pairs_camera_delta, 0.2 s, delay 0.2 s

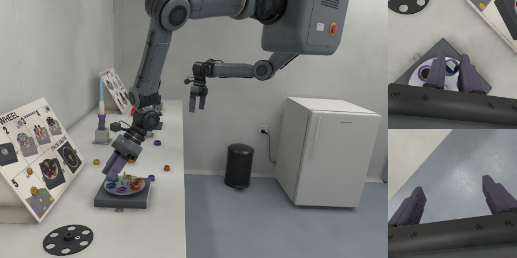R 16 -109 1578, -9 96 28, 50 -20 84, 94. L -266 140 938, -53 83 -16, -63 -27 73, 24. Base. Camera 513, 7 -96 -29

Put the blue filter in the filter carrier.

R: position x=+0 y=+0 z=+0 | L: position x=+0 y=+13 z=+3 rotation rx=+0.0 ry=-0.1 rz=+0.1 grip=-24 | base forward=+0 left=+0 turn_left=+0.0
